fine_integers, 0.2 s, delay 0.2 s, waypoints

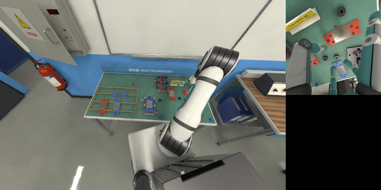R 454 -437 116, 0 1 -100, -99 14 0, 61, tips 0 -38 140, 113 -36 129, 23 31 140, -22 31 140, -113 -36 129. Base. Camera 12 164 829, 56 -16 -82, -27 -96 0
45377,-43678,11567,-20496,23703,135,6089,0,-3841,13992,11301,-3648,12909,2267,3134,14041,-2219,3116,14037,-11259,-3645,12948,0,0,0

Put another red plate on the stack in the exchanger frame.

45622,-48404,8730,-18614,25293,74,6070,0,-3844,14083,11253,-3663,12868,2277,3156,13975,-2215,3154,14018,-11296,-3672,12948,-43,20,0
